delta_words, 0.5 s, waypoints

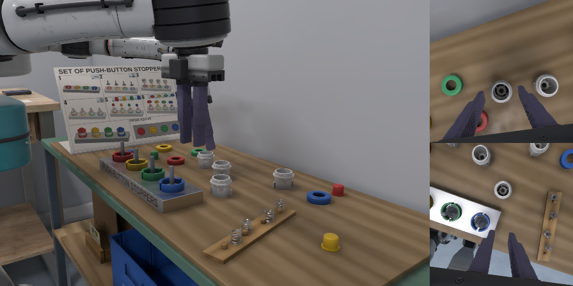R -45 179 744, 0 100 0, 74 1 -68, 27. L -28 259 1031, 21 97 10, 42 0 -91, 67. Base. Camera 344, 0 25 97, 100 0 0

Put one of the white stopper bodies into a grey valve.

R away 1 tipaway 0 L right 1 down 33 away 3 tipright 1 B500500500
